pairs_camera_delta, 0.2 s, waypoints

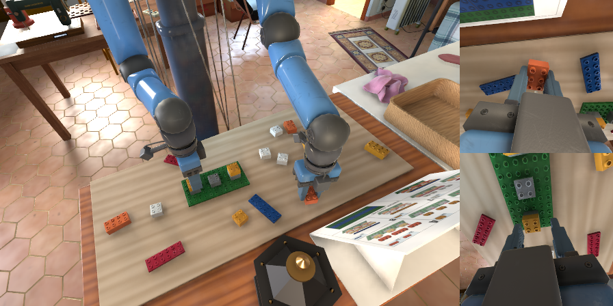R -100 69 676, 8 66 75, 38 67 -63, 48. L 211 106 651, 8 66 75, -99 16 -4, 30. Base. Camera 1432, -7 -65 -75

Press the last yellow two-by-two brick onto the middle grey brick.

R: position x=+33 y=+18 z=-19 rotation rx=+0.1 ry=-3.3 rz=-3.8 | L: position x=+0 y=+0 z=+0 rotation rx=+0.1 ry=+0.0 rz=+0.0 grip=-30 | base forward=+0 left=+0 turn_left=+0.0
